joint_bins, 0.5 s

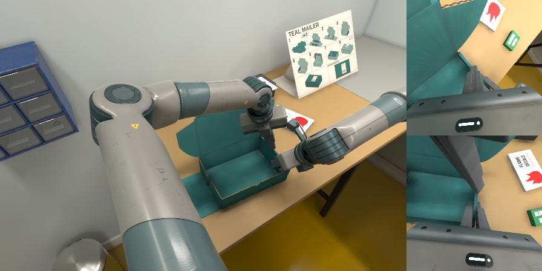R joints 76 36 -100 132 -143 88 -83, 546 -120 38, 54 3 -84, 6 -100 0, 10. L joints 96 11 -108 93 -83 51 -125, 586 -116 91, 3 -37 -93, -43 -84 32, 0. Torso joints 741. Base. Camera 141 252 692, 68 -20 -71, -34 -94 -6

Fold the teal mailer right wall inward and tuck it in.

127 128 127 126 127 126 127 19 128 128 128 127 128 128 127 0 128 128 128 128
